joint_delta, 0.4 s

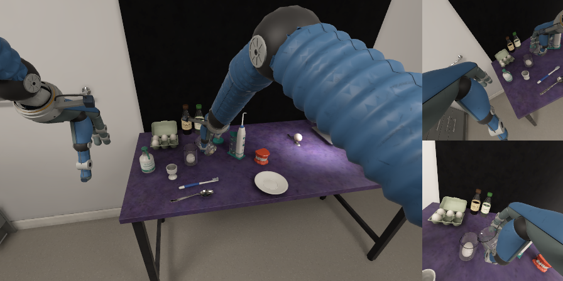R joints 114 -13 -1 69 73 9 -38, 965 -132 137, 25 18 -95, 92 -35 17, 62, tips 27 30 198, 42 119 199, 11 116 199, -19 69 90. L joints 154 0 1 114 -19 -2 20, 692 254 305, 0 0 -100, -100 0 0, 154, tips 27 17 196, 37 -167 198, 7 -168 200, -22 -169 194. Torso joints 355. Camera 112 -14 690, 83 -14 -53, -17 -99 0

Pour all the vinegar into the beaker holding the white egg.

R486532583441749583092485t502518497i499491499m500492498r500500500
